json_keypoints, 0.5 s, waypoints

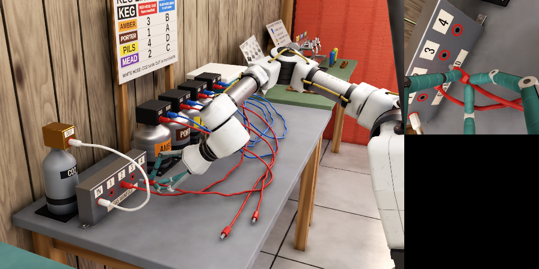R 694 104 56, 76 8 -65, -64 -7 -76, 12, tips 0 -23 200, 7 -1 195, -8 0 195. Base. Camera 34 956 643, 48 -80 -37, -86 -52 0
{"arm": {"points": [603.3, 94.5, 133.6, 704.6, 105.1, 68.1, 683.8, 102.9, 43.5], "thumb": [0.0, -22.9, 199.6], "index": [6.6, -0.6, 195.1], "middle": [-8.1, 0.4, 195.1]}, "base": [0.0, 0.0, 0.000]}

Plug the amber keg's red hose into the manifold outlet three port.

{"arm": {"points": [620.7, 106.5, 141.7, 719.6, 105.9, 71.7, 697.3, 105.8, 47.9], "thumb": [0.0, -21.7, 199.4], "index": [-7.6, -3.4, 189.4], "middle": [6.1, -3.1, 189.5]}, "base": [0.2, -0.1, 0.000]}
